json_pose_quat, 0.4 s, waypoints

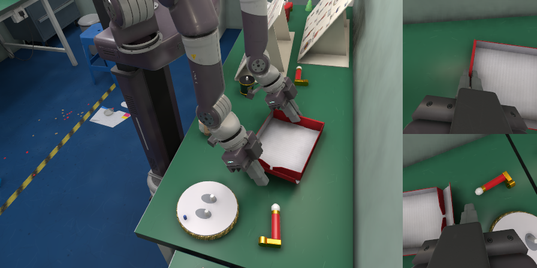R 477 -332 58, 55 -5 -83, -4 -100 3, 0. L 485 -44 33, 56 7 -83, -6 -99 -12, 8. Base. Camera 602 -740 661, -40 58 -71, 87 48 -11
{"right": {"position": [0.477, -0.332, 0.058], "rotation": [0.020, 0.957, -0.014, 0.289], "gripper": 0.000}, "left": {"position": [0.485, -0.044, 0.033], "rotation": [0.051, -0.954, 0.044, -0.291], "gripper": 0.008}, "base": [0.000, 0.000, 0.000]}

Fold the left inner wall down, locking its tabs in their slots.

{"right": {"position": [0.480, -0.333, 0.058], "rotation": [0.021, 0.957, -0.013, 0.289]}, "left": {"position": [0.485, -0.043, 0.026], "rotation": [0.056, -0.954, 0.042, -0.290], "gripper": 0.005}}
